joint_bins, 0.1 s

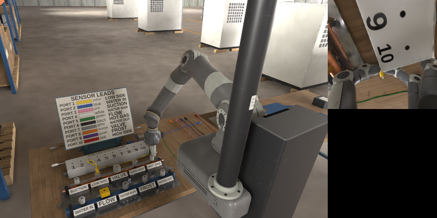R joints 17 75 22 86 -64 32 54, 645 -7 10, 7 -3 -100, 92 -38 7, 5, tips 0 -17 157, 30 101 173, 0 11 159, -30 107 171. Torso joints 983. Base. Camera -363 541 898, 76 -47 -45, -51 -86 3

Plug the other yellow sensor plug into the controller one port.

128 128 128 128 128 129 127 0 128 128 128 128 127 129 128 128 128 128 130 127 128 128 128 128
